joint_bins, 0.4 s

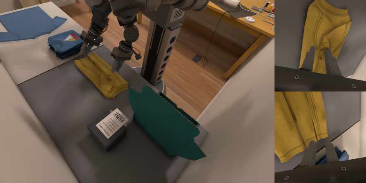R joints 96 -4 -129 119 -74 -50 -56, 504 -71 52, 67 5 -74, 74 6 67, 22. L joints 102 1 -132 136 -74 -41 141, 431 149 62, 49 4 -87, 87 7 50, 24. Torso joints 698. Base. Camera 718 593 625, -43 -38 -82, -77 64 10

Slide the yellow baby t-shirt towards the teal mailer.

129 126 131 123 127 142 141 50 129 153 142 113 146 150 77 44 128 128 128 128
